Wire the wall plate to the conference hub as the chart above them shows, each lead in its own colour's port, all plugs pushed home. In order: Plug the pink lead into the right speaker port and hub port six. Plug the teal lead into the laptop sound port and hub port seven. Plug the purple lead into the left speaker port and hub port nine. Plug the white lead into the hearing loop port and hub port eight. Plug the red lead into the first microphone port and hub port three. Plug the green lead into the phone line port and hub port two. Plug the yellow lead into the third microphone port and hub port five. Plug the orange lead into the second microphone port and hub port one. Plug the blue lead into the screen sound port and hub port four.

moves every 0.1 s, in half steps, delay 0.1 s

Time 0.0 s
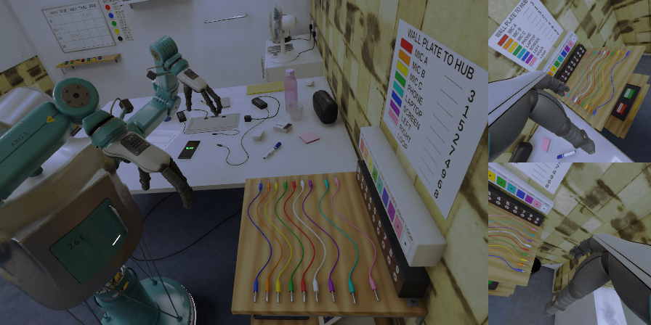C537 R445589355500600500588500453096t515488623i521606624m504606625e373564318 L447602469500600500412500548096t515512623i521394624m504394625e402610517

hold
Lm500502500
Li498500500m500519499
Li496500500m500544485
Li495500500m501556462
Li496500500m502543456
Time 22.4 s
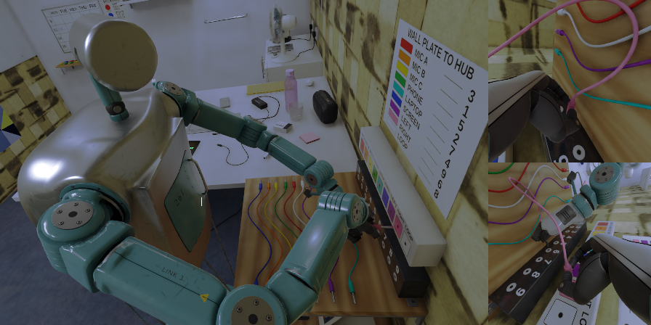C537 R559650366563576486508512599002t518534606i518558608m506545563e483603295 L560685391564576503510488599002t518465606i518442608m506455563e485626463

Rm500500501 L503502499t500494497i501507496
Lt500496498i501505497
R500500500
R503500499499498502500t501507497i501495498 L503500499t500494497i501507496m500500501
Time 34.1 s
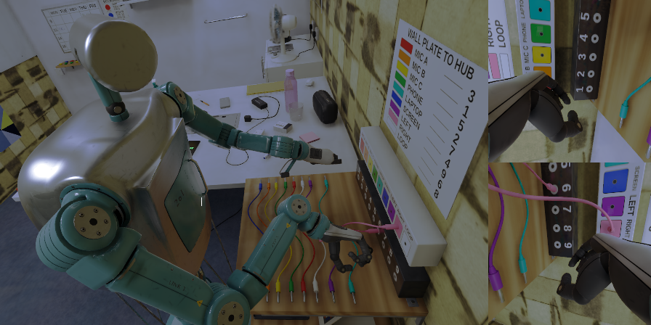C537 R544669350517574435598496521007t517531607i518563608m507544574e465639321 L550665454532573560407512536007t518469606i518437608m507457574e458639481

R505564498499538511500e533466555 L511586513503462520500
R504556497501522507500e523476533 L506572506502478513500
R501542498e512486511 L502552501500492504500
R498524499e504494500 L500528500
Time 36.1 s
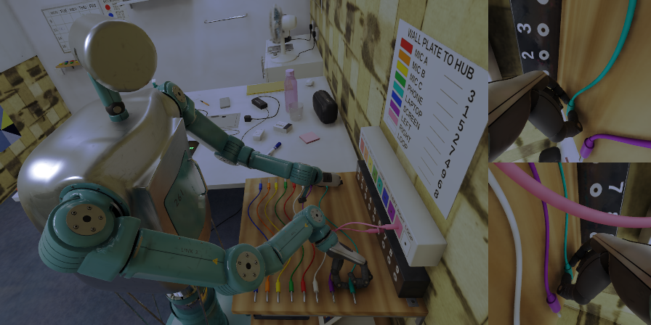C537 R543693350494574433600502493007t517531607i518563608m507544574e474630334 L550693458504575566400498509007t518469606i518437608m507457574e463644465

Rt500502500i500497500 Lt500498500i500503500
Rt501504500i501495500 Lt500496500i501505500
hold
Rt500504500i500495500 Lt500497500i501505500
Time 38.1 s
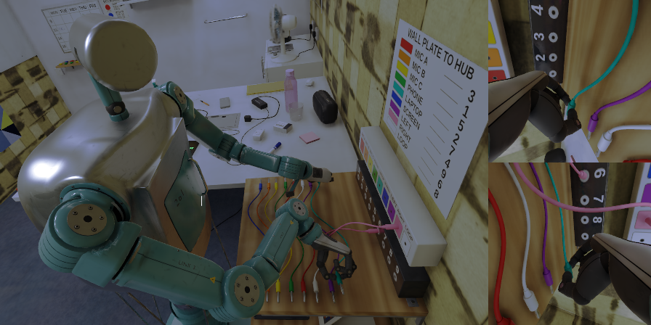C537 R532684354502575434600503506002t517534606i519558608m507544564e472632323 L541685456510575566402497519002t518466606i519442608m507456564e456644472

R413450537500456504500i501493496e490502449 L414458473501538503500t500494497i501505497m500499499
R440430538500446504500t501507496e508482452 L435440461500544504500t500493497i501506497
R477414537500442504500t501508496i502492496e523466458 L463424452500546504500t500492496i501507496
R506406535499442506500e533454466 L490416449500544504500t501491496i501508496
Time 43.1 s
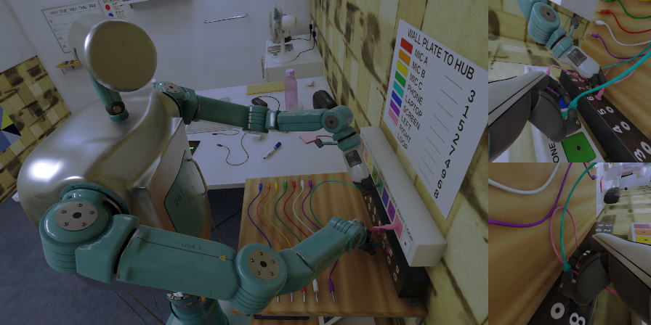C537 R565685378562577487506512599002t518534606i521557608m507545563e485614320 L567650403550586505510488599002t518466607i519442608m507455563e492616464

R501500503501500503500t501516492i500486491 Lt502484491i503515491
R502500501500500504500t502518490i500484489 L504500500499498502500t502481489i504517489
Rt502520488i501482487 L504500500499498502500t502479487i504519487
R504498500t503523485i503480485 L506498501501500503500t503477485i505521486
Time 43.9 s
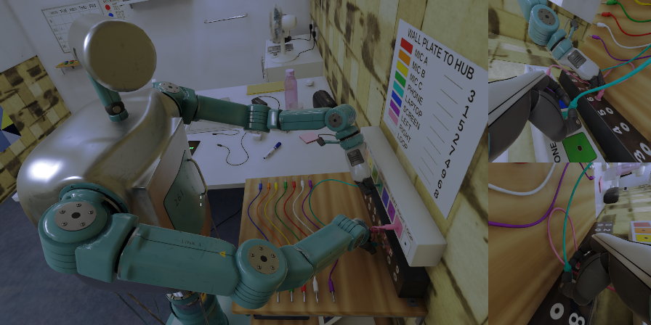C537 R565685379560579487505512599002t518534607i519557608m507545563e485614322 L567649403547588506511488599002t519466607i518443608m507455563e493615462

R508498498
R510498499 L511498501
R511498497 L513498501
R514498496 L513498501
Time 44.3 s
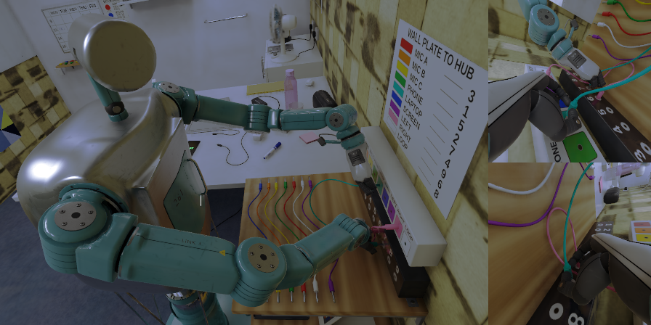C537 R565685379559579487505512599002t519534607i519557608m507545563e485614323 L568649403547588506511488599002t519466608i519443608m507455563e493615462

R516498495 L513498501
R515498497 L513498501
hold
Lt501476482
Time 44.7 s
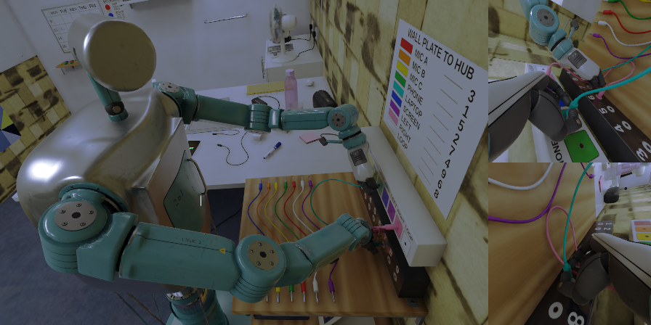C537 R566685379560579487505512599002t520534608i519556608m507545563e485614325 L569649402547588506511488599002t520466608i519443607m507455563e494614461

hold
hold
hold
R504498497t501524484i504480486m500500501 L506500501t500485491i503512493
R500500500t500516491i502489493m500499504 L502500501t500499499i500502499
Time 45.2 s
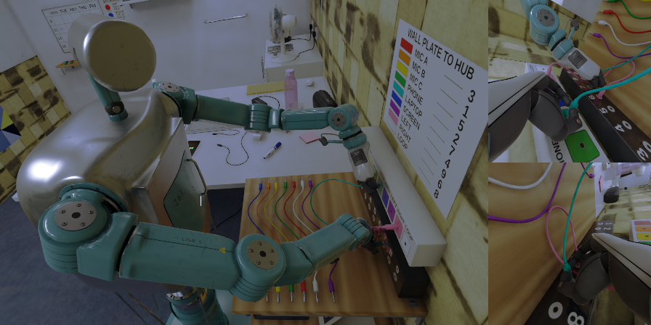C537 R566685379560579487505512599002t520534608i519556608m507545563e485614325 L569649402547588506511488599002t520466608i518443607m507455563e494614460

Rt499503498i500501498m499501507 Lt500501500i500499500
Rt498498500i499506500m499499510 L502500501t500502500i500498500
Rt498497500i499507500m500498506 Lt500503500i500497500
R499500502t498497500i499506501m500499504 L498502499t500503500i500497500
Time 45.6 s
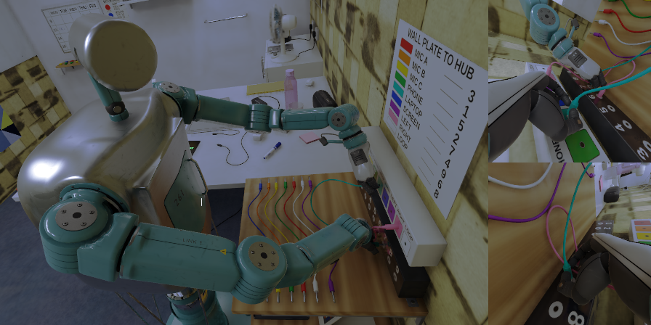C537 R567685379560579487506512599004t518533607i518560607m506544571e485614324 L569649403548588506510488599004t520467608i518442607m507455563e493614461

R491504500498502499500t499498499i499504501m500500502 L493504501499500493500i500497500m500501502
R483506497498502495500t500504499i500499501 L485506503498502483500t498501499i499498500m500501506
R478506499t500505499i500496500 L482506504497502480500t498500499
R479506500500500496500i500495500 L483504502499502481500t498496499i500503500m499500509
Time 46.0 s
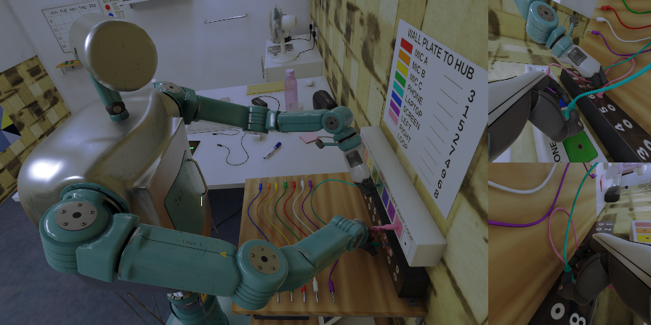C537 R564686378562578486507512599006t517532607i518563608m506543574e485614321 L568650403554584505510488599007t519469607i518438607m507456566e491617464

R488504500t500498500i500495500e499498486 L485504503500500484500t499495500i501505501
R496502500i501495500e503496495 L486504504499500486500t499495500
Ri501494500 L492504502499500490500i501505500m500500502
Ri501494500 Li501506500
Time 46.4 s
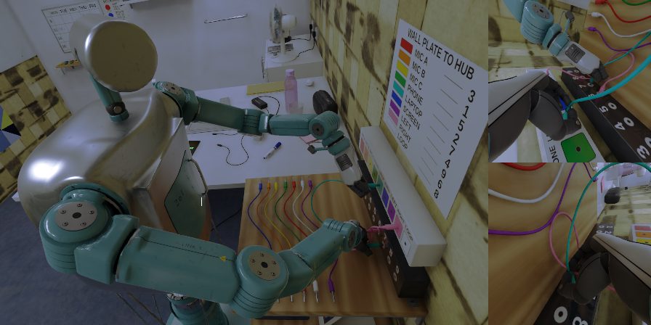C537 R562686379563577486507512599003t517532607i518558609m506543574e485614318 L565650403564577504509488599000t518465607i519443609m506456574e486621469

Ri500494499 Lt500499500
Ri500494499 Li499500500
R505500498i501494499 Lt501496497i501506496m500500499
R508500498t501503499i501497498 Lt501489493i502512492m500500497
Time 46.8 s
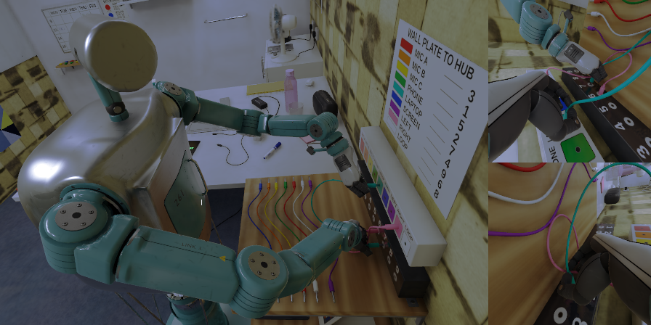C537 R562686379563577486507512599001t517532607i519553609m506543574e485614318 L565651403564576504509488599000t518464607i519445609m506456574e486622470

R512500495t501509496i502493495m500500498 L503498499t502485490i503517489
R515498494499500497500t502516493i503488491m500500497 L503498499t502485491m500500497
R515498497t502518490i503484488 L507498499i503515490m500500497
R516498500t501517491m500500497 L513498498m500500497
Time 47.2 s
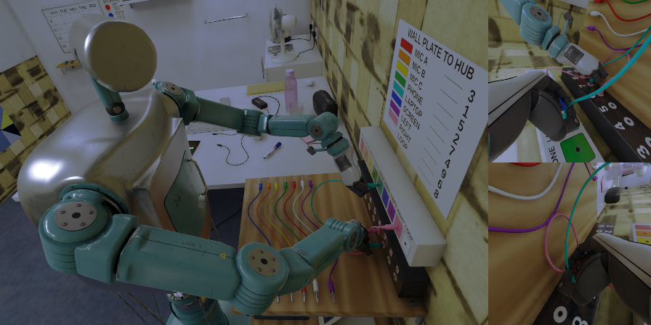C537 R563687379563577486507512599000t519535605i520552607m506544572e485614319 L565651403564577504509487599000t518462605i520448607m506456571e486622470

R516498495m500500497 L514498496t502484491i503516489m500500497
R515498490i503485490m500500497 L515498497m500500497
R517498491m500500497 L516498500m500500497
R518498496m500500497 L519496503i503515490m500500497
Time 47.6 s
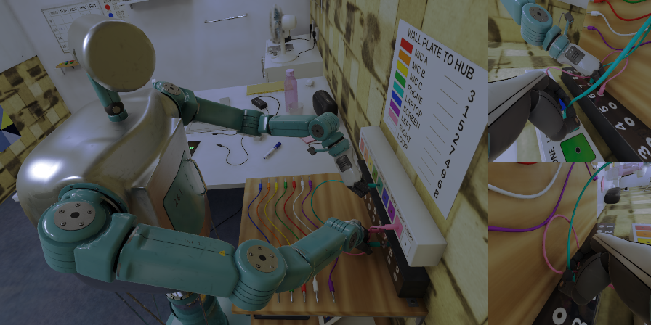C537 R564687379563576486506512599000t519536604i520551606m506544568e485614321 L565651403564577504509487599000t518462604i520449607m506456567e486622469

R517498494m500500497 L518496501
R517496491i503484490m500500497 L520496497m500499498
R516498495m500500497 L521496500
R517500498m500501498 L521496503
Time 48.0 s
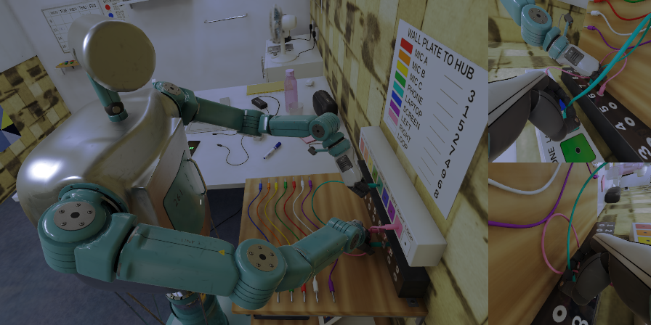C537 R564687379563576486506512599000t519536604i520551607m506544565e485614322 L566651403564577504509487599000t518462604i520449606m506456564e486622469

R518500496t501516492 L522496501
R518498492m500501499 L524498497
R519498495 L525496500
R520498497 L527496501
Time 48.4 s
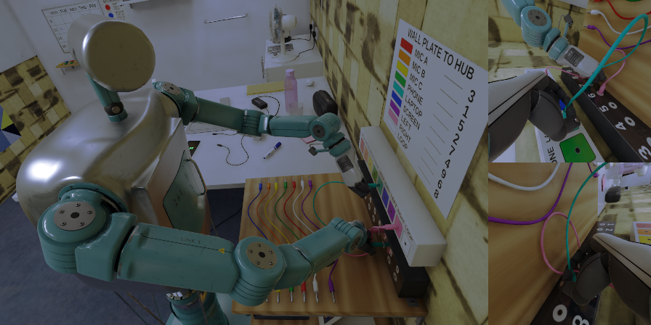C537 R566687379563576486506513599000t519536604i520551607m506545563e485614323 L566651403564577504509487599000t519462603i520449605m506455564e487622468

R520498497i503484489 L530496500
R521496496 L529494498
L524494497
L524494497498500499500
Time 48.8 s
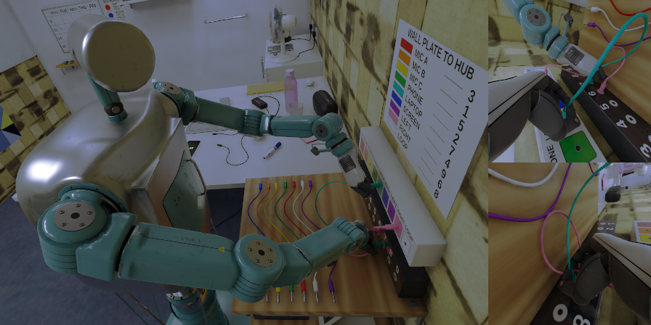C537 R566687379563577486506512599000t519536604i520550607m506545563e485615325 L568652403564577504509487599000t519462604i520449606m506455564e487621467

R514492496 L523494499
R505490496
R504492497 L512492500
Rt501516492 L504492500
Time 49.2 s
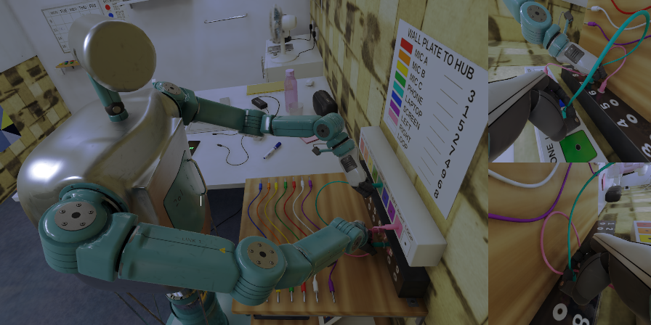C537 R566687378563576486507513599000t518537604i520550608m506545563e485614323 L569652403564577503510488599000t519462604i520449606m506455564e488621467

L504492500
hold
hold
R505494498t502515492i503486489m500500501 L503492499t502486493i503514491
R503494499t501507497i501495495m500499504 L500492500t501493497i501505496m500501503
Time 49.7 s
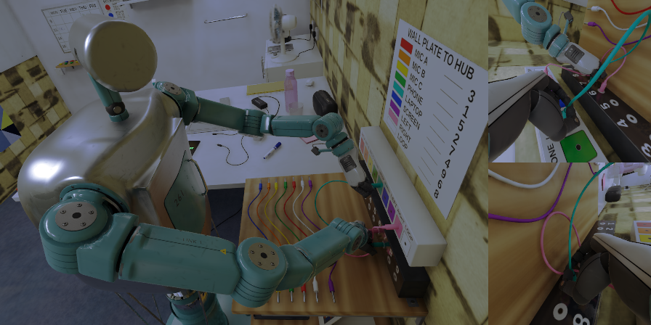C537 R566687378563576486507513599000t518537605i520550608m506545563e485614323 L568651403564576504509488599000t518462604i520448607m506455564e487621468

Rt500498502i499507499m500499506 L502494501t500503502i499494500m500501504
R500490500t499493503i498512500m500497508 L500492500t499507502i498489501m500501509
R491478504t500492504i498513500m500500509e509478480 L491484500t499508502i498489501
R476464505t499493501i498510500m500500506 L479476500t499507501i499491501
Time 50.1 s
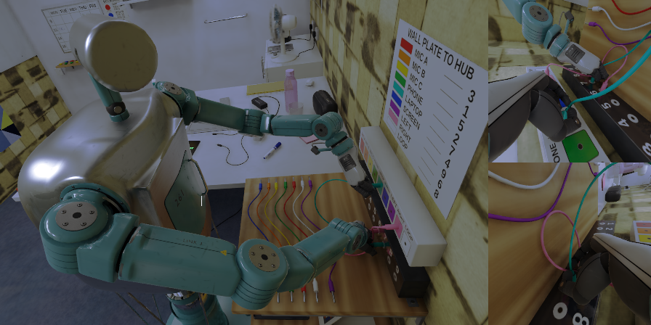C537 R566687378563576486507513599000t518536606i519556607m506543568e485614322 L568651403565576503509488599000t518464606i519443607m506457568e487621468

R454448504501500503500t500498499i499504500m500500502 L463470505t500503500i500497500m500500502
R438430504i500500501m500500501 L447464509t500500499i500501500m500500502
R427414500i500498500 L427466521
R420406499t500501500i500498500 L417472534500498500500t500499500
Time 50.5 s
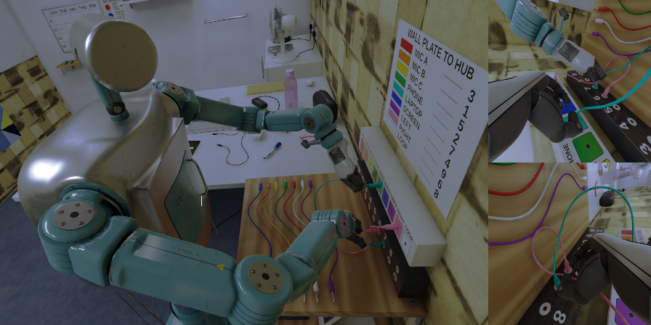C537 R555674379563577486507512599008t517530606i517565608m506543574e486608310 L559643404565576503509488599008t517470606i518436608m506457574e485621473

R417404493503500499500 L425484557497490501500
R418408482508496498500 L438496578493484501500
R427420459522488498500 L456508592492480502500
R437436436533484498500 L467514596490478501500
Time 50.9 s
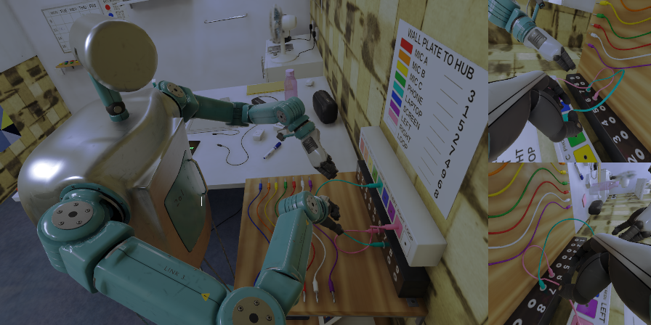C537 R540656377564576489506509599007t517531606i518563608m506543574e482604293 L545640415565576506503490599007t517469607i518437608m506457574e474621488

R457470417539492496500 L477520595491472500500
R477502414539506496500 L482524595494466499500
R489524437523528497500 L487530585497460498500
R495532463505546498500 L488534571498456499500
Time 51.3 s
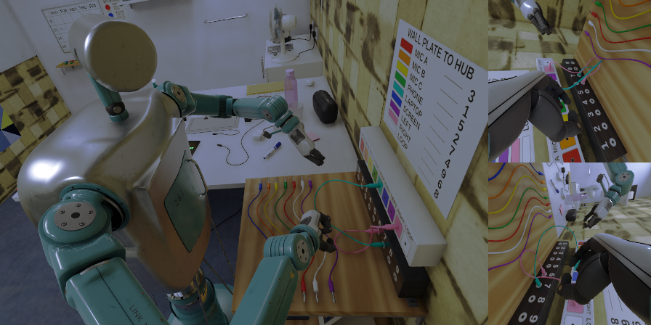C537 R530649361567573511504481598007t517531606i518563608m506543574e466603271 L539645439562577516479497598007t517469607i518437608m506457574e458618503

R500530479496556500500 L490536554501454498500
R502528488490558501500 L495534543504452500500
R504526493488558505500 L497532530506452501500
R504526497487558507500 L498534524505452503500
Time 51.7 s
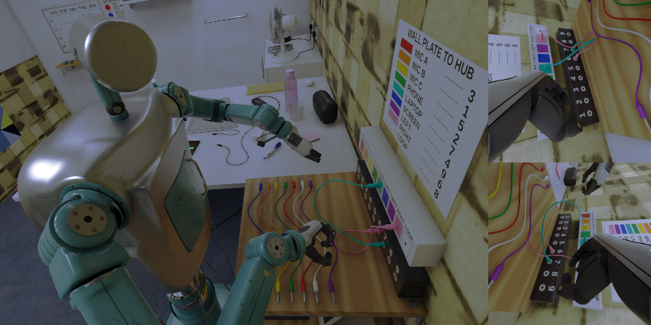C537 R530655356566574487537484592007t517531606i518563608m506543574e457621275 L537651449555576534451497587007t517469607i518437608m506457574e449621505

R503528499486558508500 L501534519505452503500
R502528501488556509500e529538585 L501534514507452504500
R503528502489556512500 L501532510507454504500
R504530500488556514500 L502534508506454506500
